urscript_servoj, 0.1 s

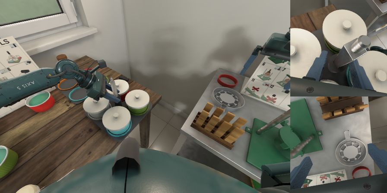R joints 98 83 -77 107 -83 110 -109, 370 -430 248, 0 0 -100, 70 71 0, 110. L joints 71 46 -79 100 -79 56 -40, 479 78 104, 6 -64 -76, -100 -9 0, 44. Torso joints 325. Base. Camera 108 -9 491, 67 -7 -74, -11 -99 0
servoj([1.7139, 1.4425, -1.3465, 1.8690, -1.4435, 1.9178, -1.9094]) # right
rq_move(0) # right
servoj([1.2477, 0.8037, -1.3838, 1.7417, -1.3733, 0.9828, -0.6940]) # left
rq_move(153) # left
set_torso([0.325])
set_base([0.000, 0.000, 0.0000])

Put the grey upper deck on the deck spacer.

servoj([1.3260, 0.8111, -1.3421, 1.7684, -1.3312, 1.0618, -0.6366]) # left
set_base([0.000, 0.000, 0.0003])
